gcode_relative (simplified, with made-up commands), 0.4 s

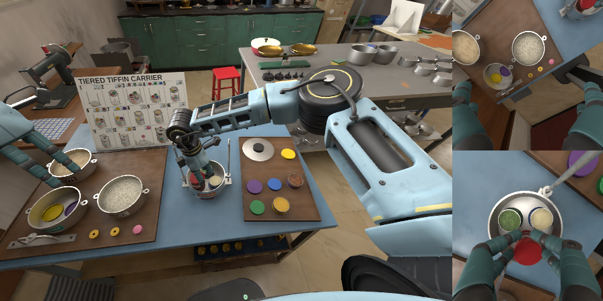R 478 -25 85, 3 -11 -99, -95 -32 0, 11, tips 19 -16 128, 19 12 127, -19 30 131, -19 -30 131. L 444 291 293, 0 0 -100, -68 -73 0, 112, tips 19 86 119, 19 -87 118, -19 -85 119, -19 86 119. Base. Head -15 48. Camera 130 -19 581, 64 -17 -75, -26 -97 0

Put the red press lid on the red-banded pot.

T1 G91 G1 X1.1 Y2.9 Z-16.2 A0.0 B0.0 C0.0 S10.4
